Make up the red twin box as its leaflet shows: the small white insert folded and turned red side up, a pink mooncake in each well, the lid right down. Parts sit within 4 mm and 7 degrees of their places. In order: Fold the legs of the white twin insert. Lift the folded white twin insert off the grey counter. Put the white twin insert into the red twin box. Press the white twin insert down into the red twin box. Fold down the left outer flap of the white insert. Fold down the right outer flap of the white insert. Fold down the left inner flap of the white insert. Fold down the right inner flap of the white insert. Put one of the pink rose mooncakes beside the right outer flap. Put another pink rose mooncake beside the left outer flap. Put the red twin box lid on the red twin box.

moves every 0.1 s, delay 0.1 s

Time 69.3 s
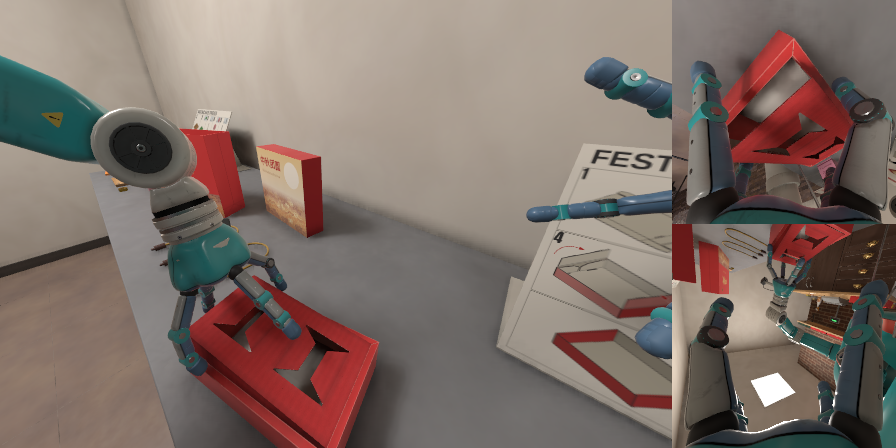C529 R548515286403518518475443422126t500427623i592500612m500573623r408500613e627531214 L471562299529595485548500588120t500571620i587500616m500437622r413500616e399477281 E492529

Lt500508496m500494498r501500500
Lt500507496m500494498r501500500
Lt500505497m500494498r502500501
Lt500504498i502500498m500494498r504500502
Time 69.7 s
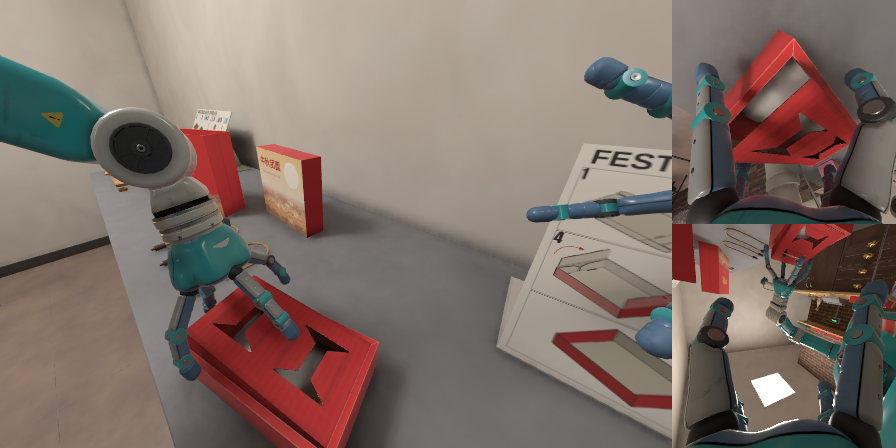C529 R548515286403518518475443422126t500427623i592500612m500573623r408500613e627531214 L471562299529595485548500588126t500580616i585500617m500430620r417500618e399477281 E492529

Lt500506498m500494498r504500502
L500497499t500514492i501500500m500487494r508500503
L499491500t500514491m500488495r508500503
L498482501i501500499m500489495r508500503
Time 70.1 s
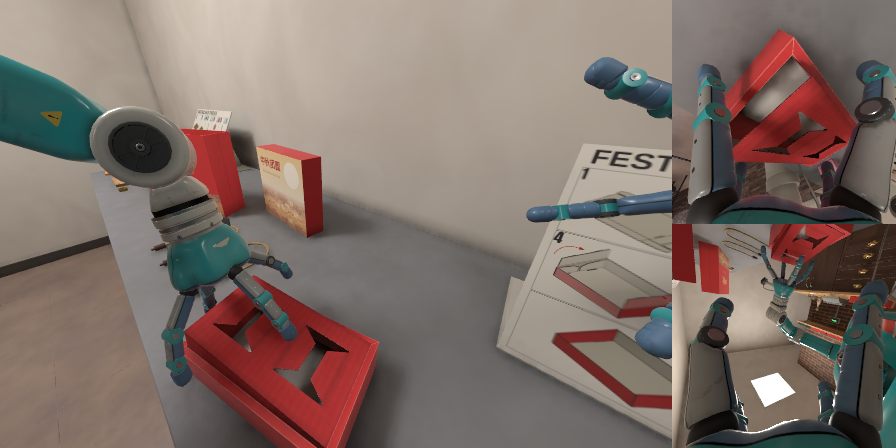C529 R548515286403518518475443422126t500427623i592500612m500573623r408500613e627531214 L471561299529595485548500588126t500591611i584500618m500421617r423500621e398476281 E492529

L498469500499500500500i497500501m500492496r508500502
Re500500500 L502461498499500499500i495500502m500493496e495476497
L513466493498500496500i493500503m500493496e499482499
L526476486496500493500i492500503
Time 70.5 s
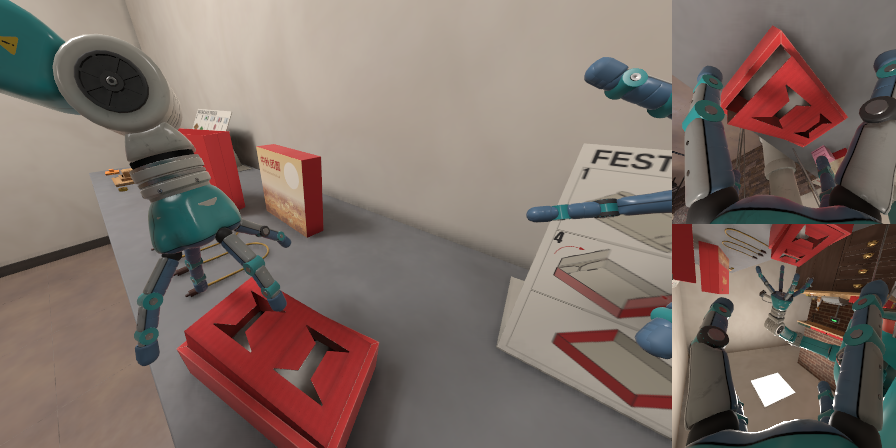C529 R548515286403518518475443422126t500427623i592500612m500573623r408500613e627531214 L471550299530594484548500588126t500597606i582500619m500412612r431500623e396469280 E492529

L537485480494500491500i492500503m500494496
L542491477494500490500i492500502m500494496
L538499478495500490500i493500502
L531506482496500492500i495500501
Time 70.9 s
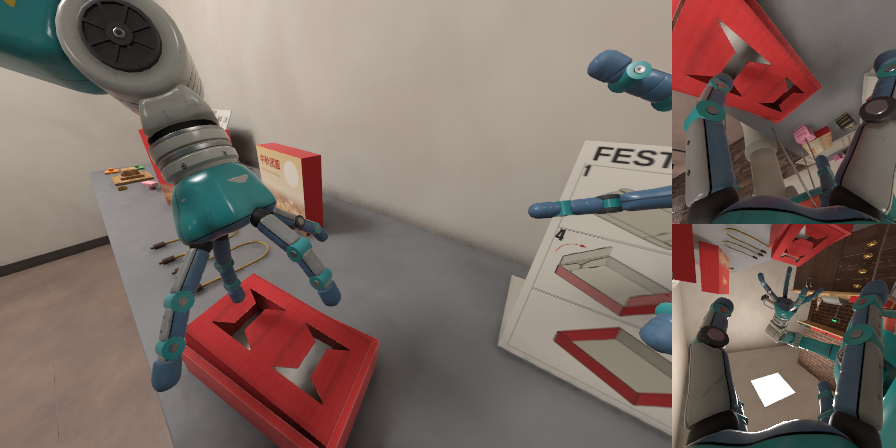C529 R548514286403518518475443422126t500427623i592500612m500573623r408500613e627530215 L488542290542587476548500588126t500597606i572500622m500404608r432500623e400469282 E492529

L519515489497500495500m500499499
L508523496
L502525499
L500524499
